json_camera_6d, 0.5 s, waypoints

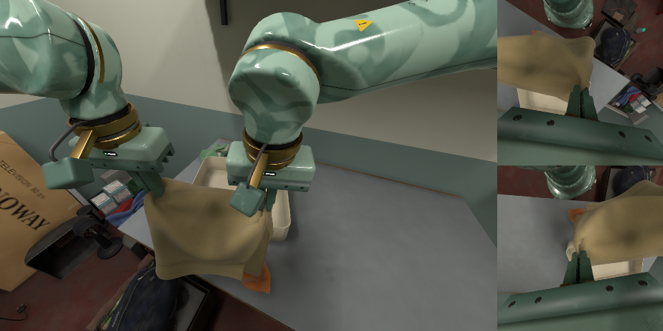R 30 69 300, 1 71 71, -99 -8 9, 3. L -173 44 305, 2 71 70, -99 -6 9, 4. Base. Head 0 40. Camera 556, 0 -77 -64
{"right": {"position": [0.030, 0.069, 0.300], "rotation": [-0.120, 0.703, -0.701, -0.993, -0.075, 0.095], "gripper": 0.003}, "left": {"position": [-0.173, 0.044, 0.305], "rotation": [-0.111, 0.701, -0.704, -0.994, -0.063, 0.094], "gripper": 0.004}, "base": [0.000, 0.000, 0.000], "head": [0.001, 0.698]}

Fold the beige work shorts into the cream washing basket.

{"right": {"position": [0.032, 0.085, 0.330], "rotation": [-0.123, 0.672, -0.731, -0.992, -0.078, 0.095], "gripper": 0.001}, "left": {"position": [-0.171, 0.061, 0.337], "rotation": [-0.104, 0.670, -0.735, -0.994, -0.060, 0.087], "gripper": 0.000}, "base": [0.000, 0.000, 0.000], "head": [0.001, 0.698]}
